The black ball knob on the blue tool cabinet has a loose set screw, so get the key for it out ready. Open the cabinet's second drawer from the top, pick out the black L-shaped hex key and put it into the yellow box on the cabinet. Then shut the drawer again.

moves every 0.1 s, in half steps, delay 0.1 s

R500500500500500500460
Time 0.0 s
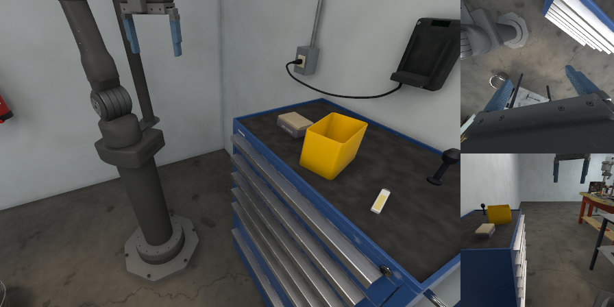C536 R455529398500600500594500467110

R507510495501498496460
R519528487500496489460
R532548476501492480460
R543566466503488471480
R552578460501488466500
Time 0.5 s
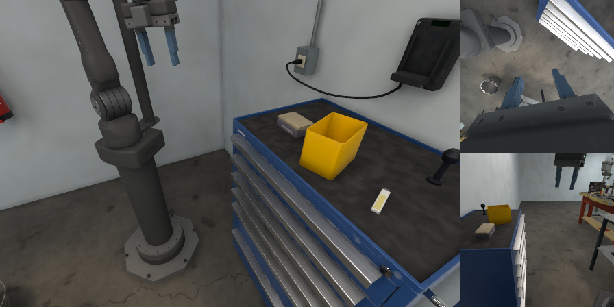C536 R460537395511599501595490472058

R554580460500488464500
R554580460502486463500
R555580459502486463500
R555582459502486463500
R554580460502488463500
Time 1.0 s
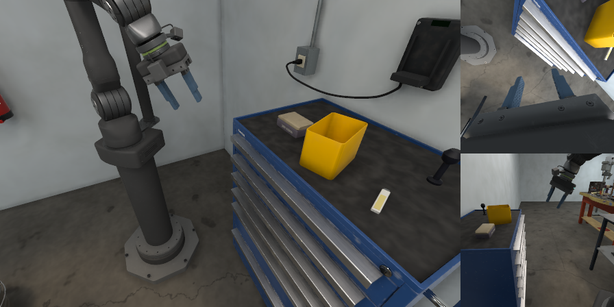C536 R475558384542591507590460483058

R553580458502488463500
R553580458502486463500
R554578460500486464500
R554578460500488464500
R552578460502488463500
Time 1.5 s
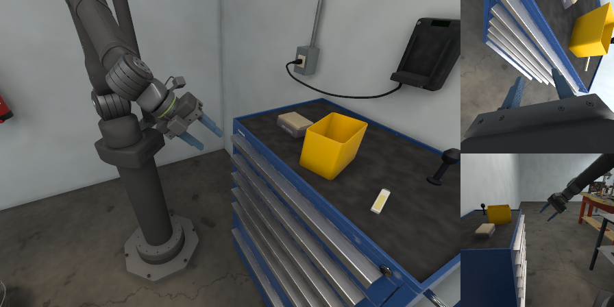C536 R491582372570570516572430493058

R552578460502488463500
R550576461502486463500
R549576459502486463500
R551578458502486463500
R550576463502488463500
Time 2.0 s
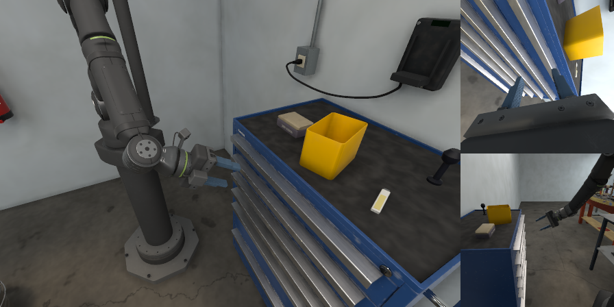C536 R503601363585546527548413498058

R550578467502488463500
R549576476502488463500
R548576491502486463500
R550580508502486463500
R547568517502488470500
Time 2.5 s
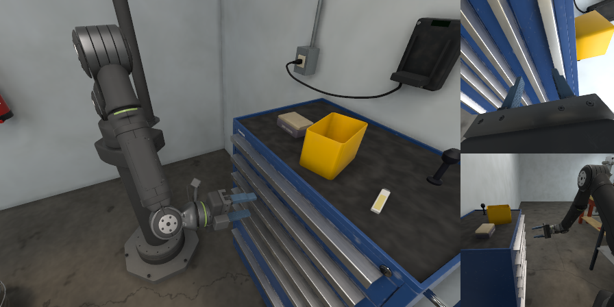C536 R516621357591516539517401501058

R542554521501492474500
R540534522502494482500
R547520526
R551508524499500498500
R549504525
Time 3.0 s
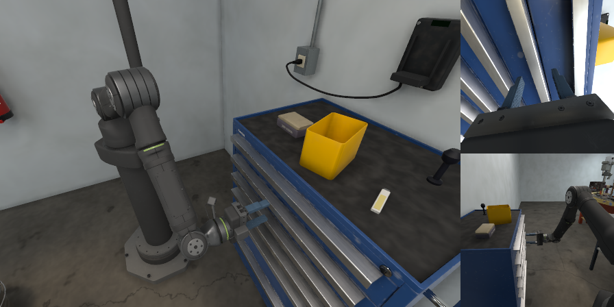C536 R530632363589500545500400500058

R543500521
R534498518
R521500512
hold
R502500499
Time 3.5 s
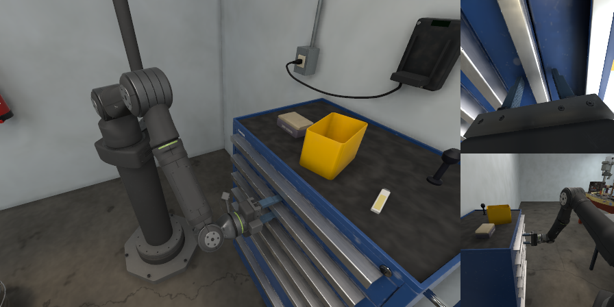C536 R537632367590500544500400500058

hold
R500500500500500500482
R500502500
R500502500502502499460
R500502500502502499460
R500502500500500500461
hold
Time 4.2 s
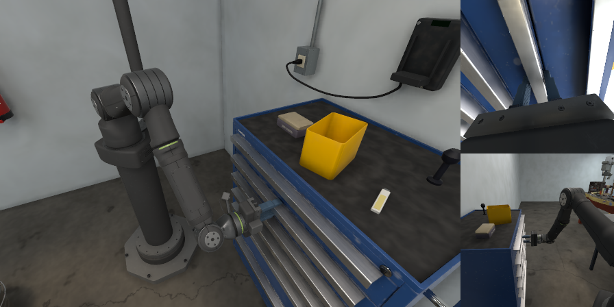C536 R538632367590499544500400500024

hold
R492502494
R479502488
R456502478
R433502467
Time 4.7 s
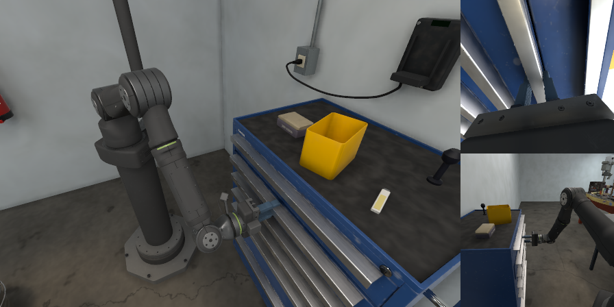C536 R535632366590500544500400500024

R418502459
R410502456
R407502453
R404502451
R404502451
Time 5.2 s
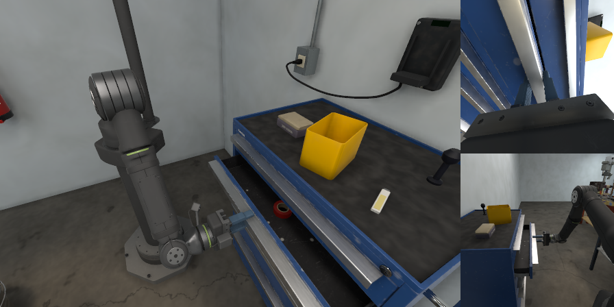C536 R513632355590500544500400500024

R404502451
R405502453
R404502451
R404502451
R406502451
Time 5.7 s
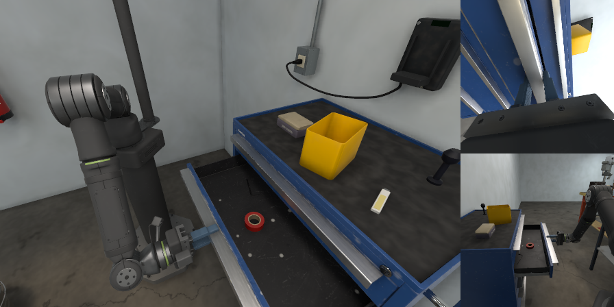C536 R488632343590500545500400500024

R409502452
R406502451
R412502455
R424502459
R440502468
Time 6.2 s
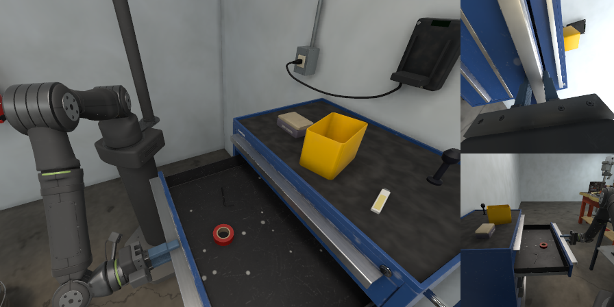C536 R465632332589500545500400500024

R458502477
R476502485
hold
hold
R500500500500500500500
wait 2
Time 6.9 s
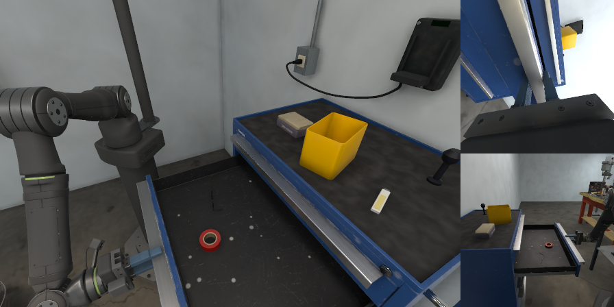C536 R457632328589500545500400500024

hold
hold
R500500500500500500526
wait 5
R490500495
R471502483500502500500
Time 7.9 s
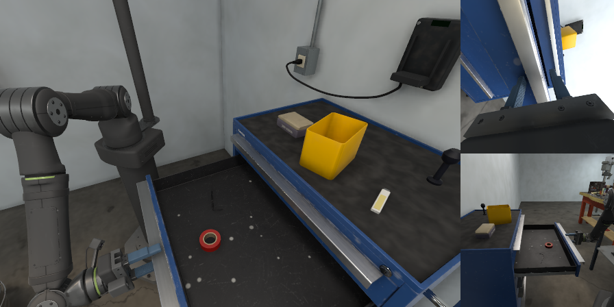C536 R457632328589500545500400500050

R455500476
R453494476498500501500
R466482482493496505500
R481468494486490507500
R494454502479486512482
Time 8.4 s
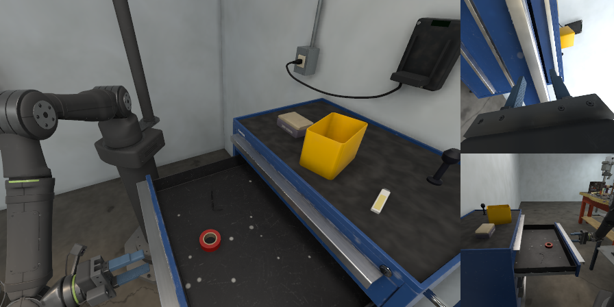C536 R447631323589502545501400502050

R501446504475482513500
R505444509471480515500
R510452516470480517500
R515464524470480517500
R522478532469480515500
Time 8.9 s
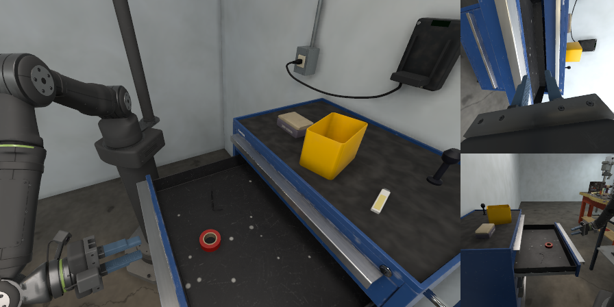C536 R448618325580525555511404527032

R529492539471480515500
R536504547472480516500
R540512554470480517500
R540514554469480515500
R540514554469480515500
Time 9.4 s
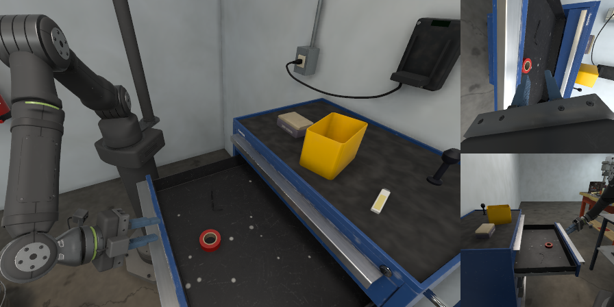C536 R456616336563552558517418555032

R540516554470480517500
R540516554470480517500
R542516553470480517500
R539514550471482515500
R540512552471482515500
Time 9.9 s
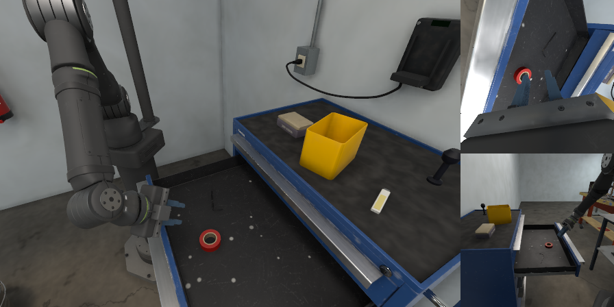C536 R467621351543575550515440578032

R539512550470480517500
R542514551470480517500
R541514549469480515500
R541512549469480515500
R540514547472480516500
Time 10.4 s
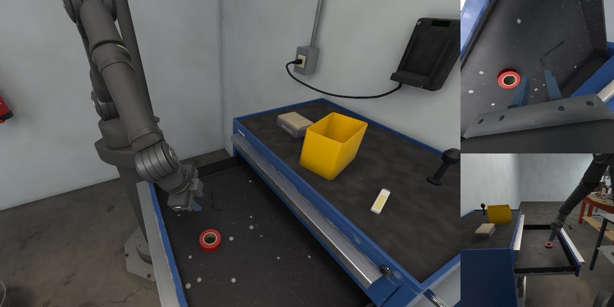C536 R478624365524592532506466594032

R538520542472482516500
R532532531471482515500
R529544522471480515500
R521550512477484513500
R515544505484490508500
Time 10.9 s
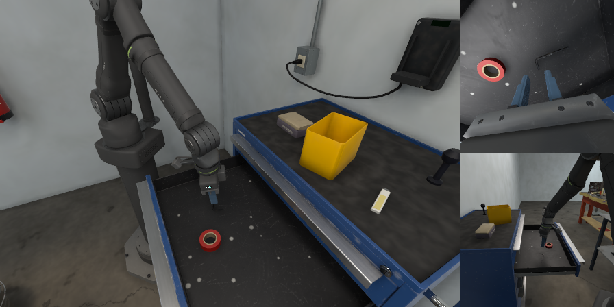C536 R488632374506599509491492599032

R507542502489494506500
R503538501
R503532501
hold
R500504500
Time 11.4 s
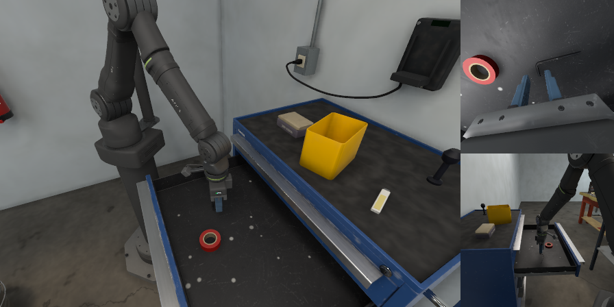C536 R490642375501600500486500599032

hold
hold
R500502500
R501506502
R503510501
R503512501
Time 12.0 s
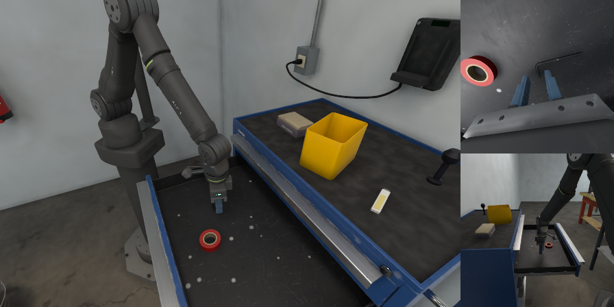C536 R490644375501600500486500599032

R501510502
R501510504498500501500
R501512502
R501512502
R500512500
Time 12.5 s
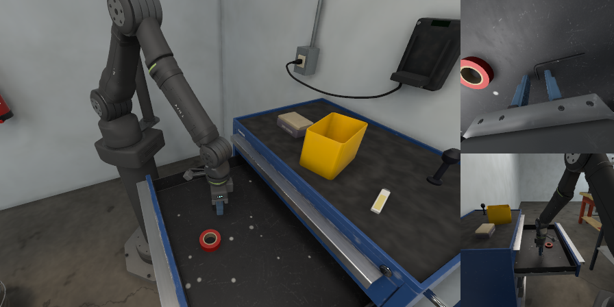C536 R490647376501600500486501599032

R500512500
R500510500
R500500500
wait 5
R500500500500500500468
hold
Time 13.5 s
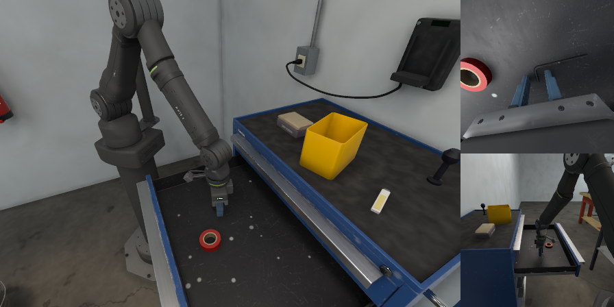C536 R490648376501600500486500599032

hold
hold
hold
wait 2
R500486500
R500468500
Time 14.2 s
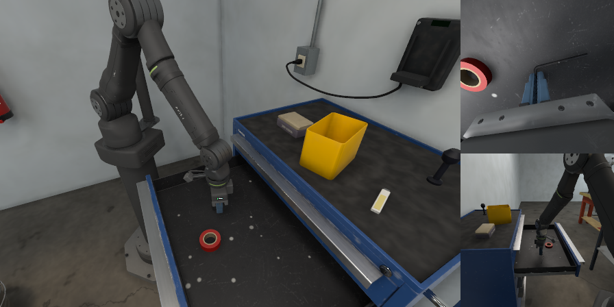C536 R490648376501600500486500599004

R500448500
R500438500
R500452500
R500480500
hold
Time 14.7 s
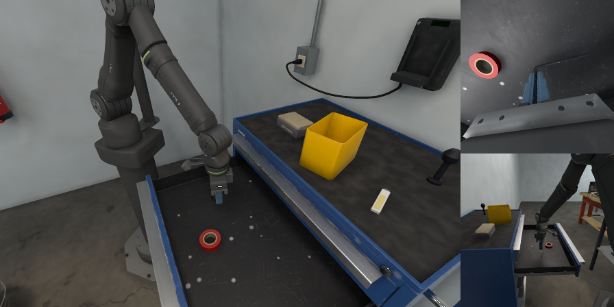C536 R490636376501600499486501599004

hold
R508480497500506500500
R517456494497512499500
R526430491497518499500
R534414488497522499500
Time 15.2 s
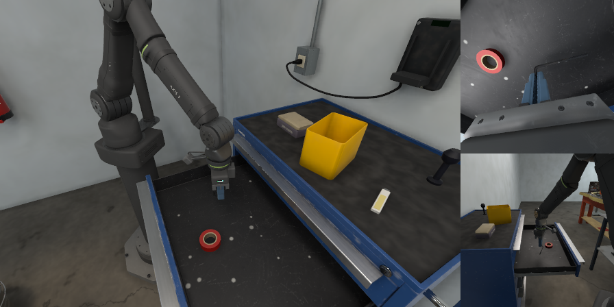C536 R493629375501600499492502600004

R536404489495526498500
R540398488494528496500
R538398488495526498500
R540400488497526497500
R543400489495528498500
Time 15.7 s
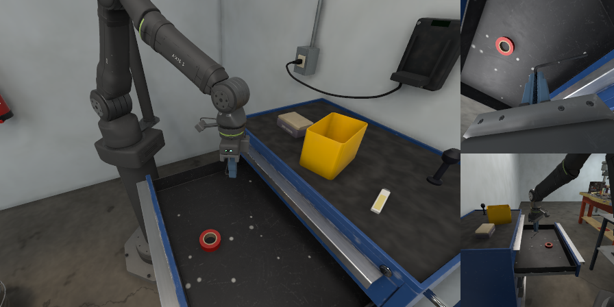C536 R504600372503600493519506598004

R545406490495528498500
R556406495495528498500
R561412497495526498500
R568414501495528498500
R573420504494528496500
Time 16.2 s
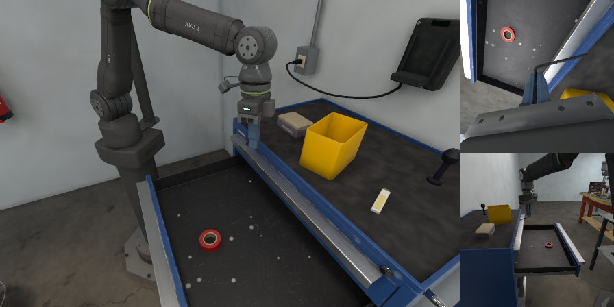C536 R517577370503599488541509591004

R583430506494528496500
R588444509495528498500
R597460510495528498500
R603474510494528496500
R598494507496526495500
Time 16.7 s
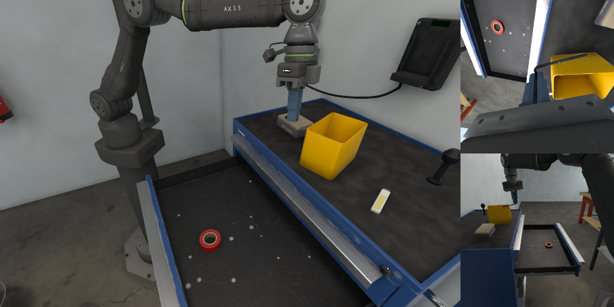C536 R540561373502599483564512576004

R594504509497524497500
R570508507497518497500
R546510505497510499500
R523504500497506499500
hold
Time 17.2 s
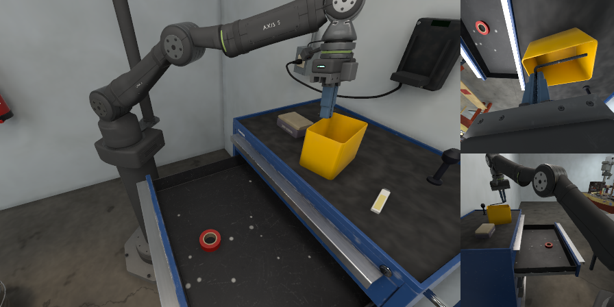C536 R559562374501598480576512563004

hold
hold
R502520499501498502500
R505542496499498504500
R509556495498498505500
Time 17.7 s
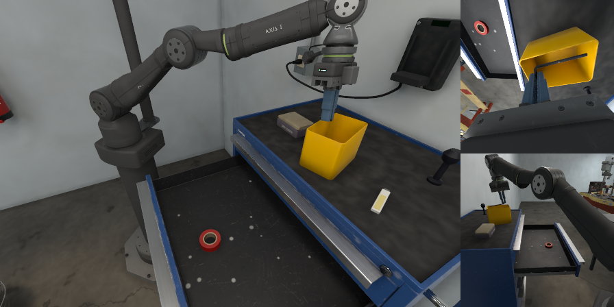C536 R560564374500598480576513563004

R511560494498498505500
R511562494498496505500
R511562494498496507500
R509552495
R507548495499500504500
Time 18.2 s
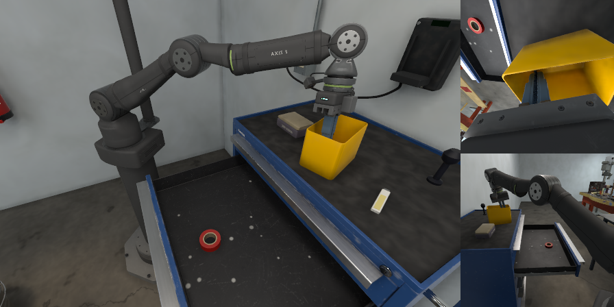C536 R563582373495597478574519565004

R505538496499498504500
R506534498499498504500
R504528499499500503500
R504524501499500503514
R504516501
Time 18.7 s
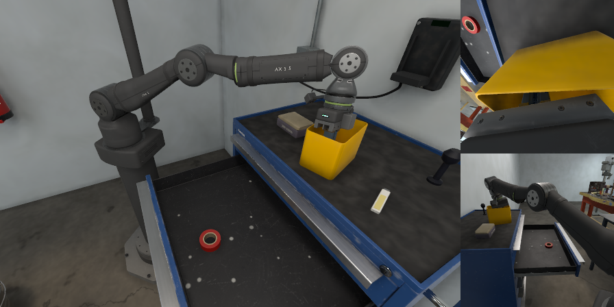C536 R564591372492597477573522565004

hold
hold
R497496499
R496482499499500498500
R494464502501498496500
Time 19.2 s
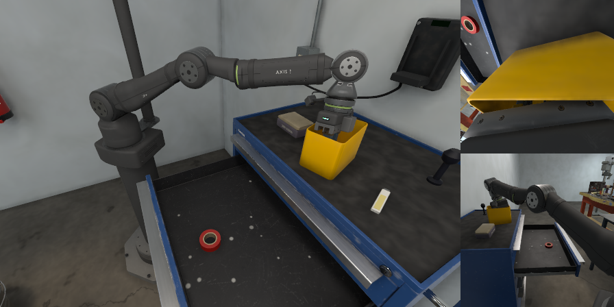C536 R564591372492597477573522565018

R492452503
R490444501501500496500
R488432502500500494500
R486416503501500491500
R485418501502498493500
